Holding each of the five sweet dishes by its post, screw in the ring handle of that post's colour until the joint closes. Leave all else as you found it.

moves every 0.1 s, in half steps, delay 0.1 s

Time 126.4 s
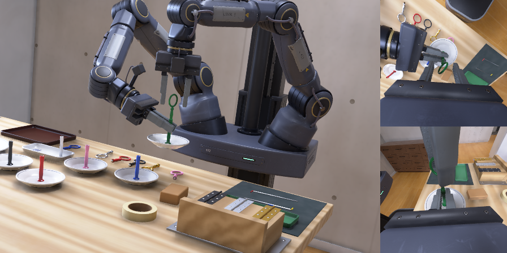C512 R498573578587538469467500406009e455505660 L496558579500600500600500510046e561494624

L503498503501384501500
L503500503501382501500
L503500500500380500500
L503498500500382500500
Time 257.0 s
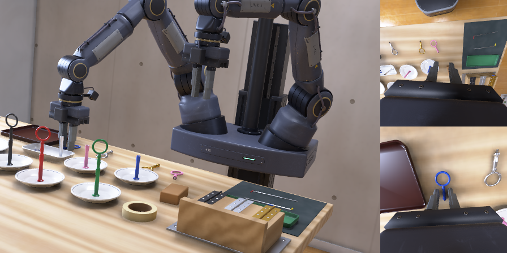C512 R423606616499600500586501449007e468496657 L513551578500600500580500440025e575485625

hold
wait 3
R503490500
R503480500e510496499
R501462501500502500500
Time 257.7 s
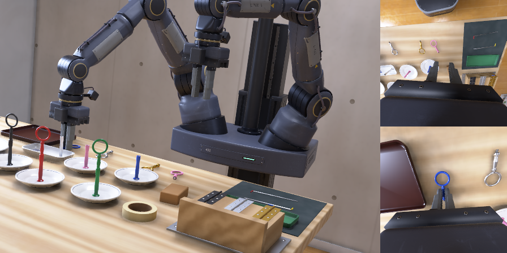C512 R423605616499600500586501449006e468496657 L513551578500600500580500440025e575485625

R504448502501504499500
R507432502507510496500
R514424501513516491500
R527424497519524486500
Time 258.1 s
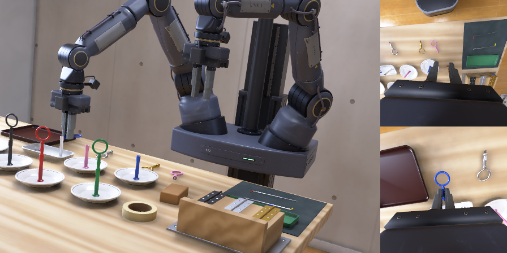C512 R423596616500600502584501446006e471493659 L513551578500600500580500440025e575486625

R543428494525532480500
R560442486530540473500
R576456480530544468500
R591474473528546465500
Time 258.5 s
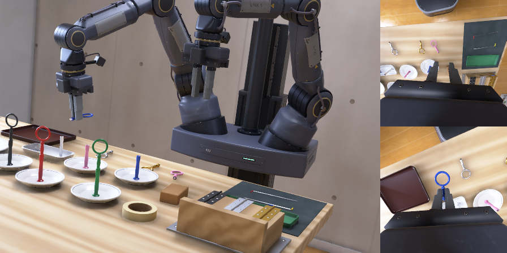C512 R431581614515597516571500429006e473493656 L513551578500600500580500440025e575486625

R604484466525546462500
R610492464522548459500
R607494464518546457500
R604494461515546457500
